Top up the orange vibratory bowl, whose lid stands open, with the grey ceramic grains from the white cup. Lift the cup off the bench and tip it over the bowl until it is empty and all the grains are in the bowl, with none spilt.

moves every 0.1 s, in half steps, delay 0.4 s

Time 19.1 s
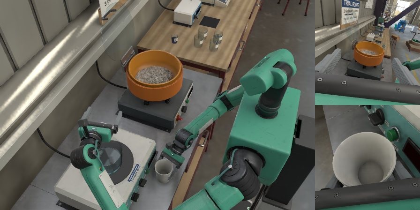C547 R500847447448560439424500565084e595818545 L446720443520509598598499480110e484774338

R504500502500500500521
hold
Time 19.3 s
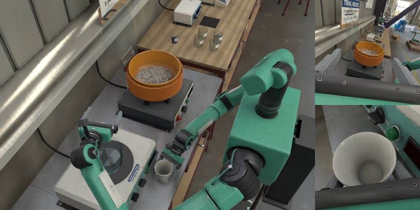C547 R500848446448560439424500565084e595818545 L446720443520509598598499480110e484774338

hold
R502498501
R502496501
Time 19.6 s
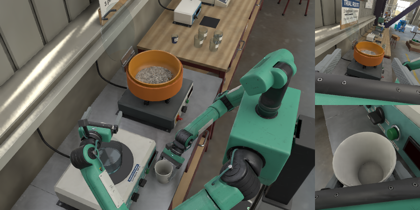C547 R500848446448560439424500565084e595818545 L446720443520509598598499480110e484774338

R507490505
R513480512
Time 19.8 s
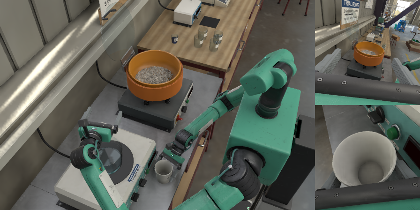C547 R500848447448560439424500565095e595818545 L446720443520509598598499480110e484774338

R519466523
R526452530
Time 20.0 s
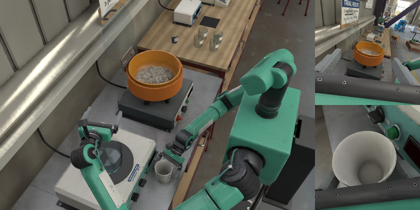C547 R500848447448560439424500565105e595818545 L446720443520509598598499480110e484774338

R532444537
R537440541e519468549
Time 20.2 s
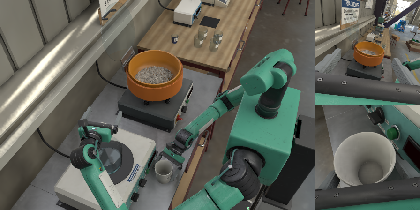C547 R501847447448560439424500565105e595818545 L446720443520509598598499480110e484774338

R540436545e519462553
R541432547500500500506e524458553 L504498502
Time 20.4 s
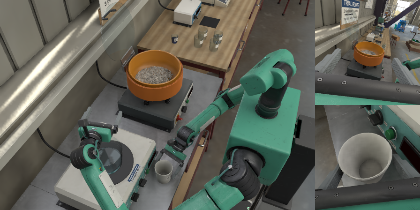C547 R503843450448560439424500565105e597816548 L446720443520509598598499480110e484774338

R541432547
R540438540
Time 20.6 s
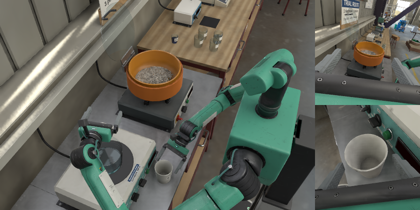C547 R505838453448560439424500565105e599814552 L446720443520509598598499480110e484774338

R530452532
R518470518
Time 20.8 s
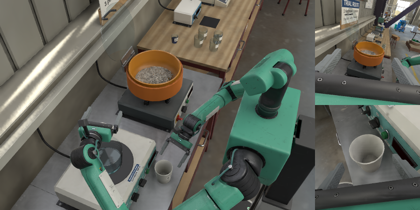C547 R511829459448560439424500565105e601810558 L446720443520509598598499480110e484774338

R508486507
R504496502
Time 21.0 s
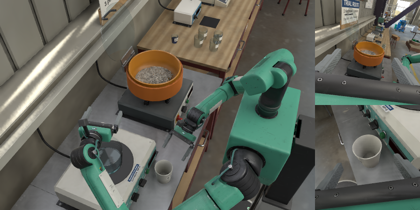C547 R514824463448560439424500565110e605806563 L446720443520509598598499480110e484774338

hold
hold
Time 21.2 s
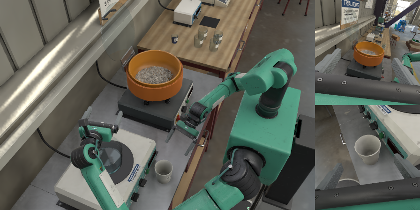C547 R518818467448560439424500565110e607802567 L447720443520509598598499480110e484774338

hold
hold
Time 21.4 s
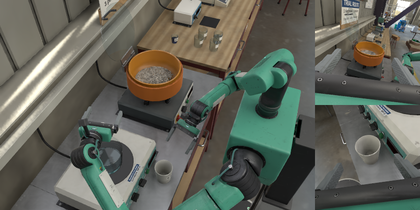C547 R518817468448560439424500565110e608801568 L446720443520509598598499480110e484774338

hold
hold
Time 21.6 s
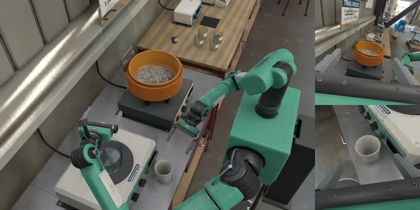C547 R518817468448560439424500565110e608801568 L446720443520509598598499480110e484774338

hold
hold
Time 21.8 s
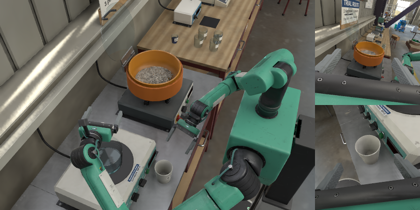C547 R518817468448560439424500565110e608801568 L446720443520509598598499480110e484774338

hold
hold
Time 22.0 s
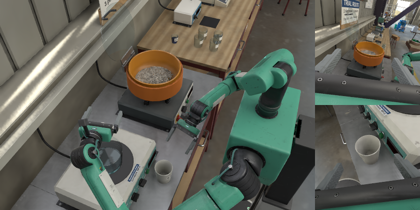C547 R518817468448560439424500565110e608801568 L446720443520509598598499480110e484774338

done
